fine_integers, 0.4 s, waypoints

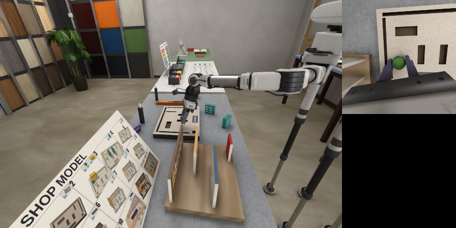R 885 147 89, 30 7 -95, 21 -98 0, 32. Base. Camera 811 899 549, 16 -86 -49, -99 -16 -5
88544,14746,8922,-30502,-3179,-4831,3247,0,0,0

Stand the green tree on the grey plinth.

88530,14750,7883,-30500,-3177,-4845,2755,2,19,0
